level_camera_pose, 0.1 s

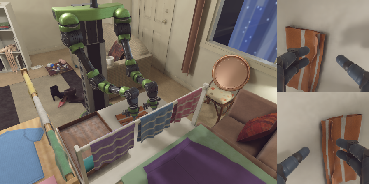R -17 929 916, -19 95 24, -50 -31 81, 48, tips 0 -33 145, 12 32 146, -12 32 146. L 123 929 1004, -18 95 25, 57 31 -76, 49, tips 0 34 146, 12 -32 147, -12 -32 147. Base. Camera 1004, 3 59 80, 100 -5 0
R496732479481595524450469581048t500500500i500500500m500500500 L531732501482595525557531424049t500500500i500500500m500500500 B500500500

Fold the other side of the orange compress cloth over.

R491732485488598516449480583049m500501500 L526732507488598516559520421049
